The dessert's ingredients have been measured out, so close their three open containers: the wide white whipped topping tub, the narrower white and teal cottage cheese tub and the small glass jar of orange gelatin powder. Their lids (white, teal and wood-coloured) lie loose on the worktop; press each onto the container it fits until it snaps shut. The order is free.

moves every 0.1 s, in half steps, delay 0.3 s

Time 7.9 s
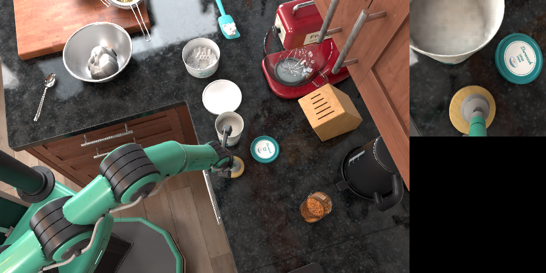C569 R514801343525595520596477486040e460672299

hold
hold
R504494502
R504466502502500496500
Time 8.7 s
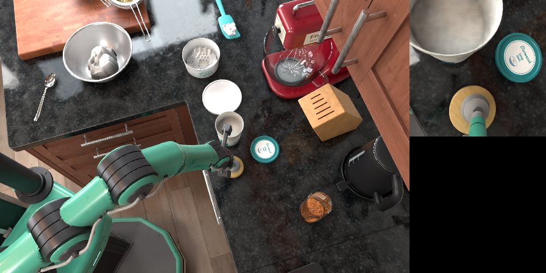C569 R514798342524595519597478486000e459670299

R561424462509512485500
R568428458511514485500
R570434455509514485500
R574448451507514485500
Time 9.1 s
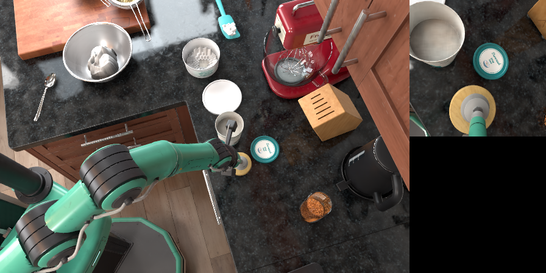C569 R520780339531592522594473480000e458656293

R580464449507514487500
R583484444503514492500
R574498449501514494500
R546502472
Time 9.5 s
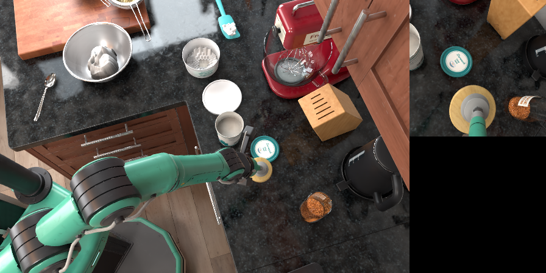C569 R535765329542588523589466469000e459649285

hold
hold
hold
hold
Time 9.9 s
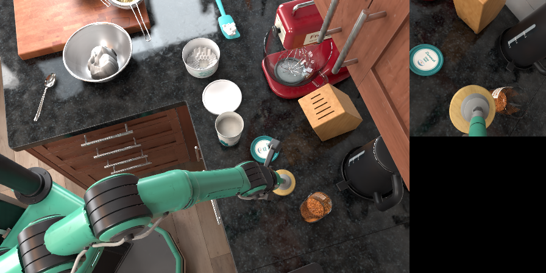C569 R549763320545587521585465461000e463653280

hold
R508504501504500496500
R510506503
R508506503
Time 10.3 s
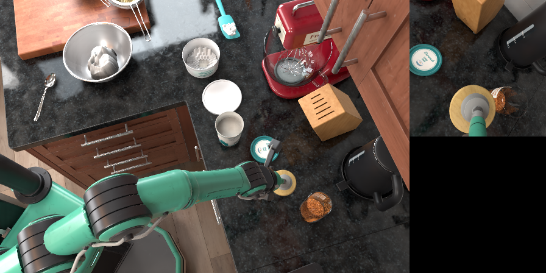C569 R549763319546586521585464461000e463652280

hold
hold
hold
R524502494502504496500
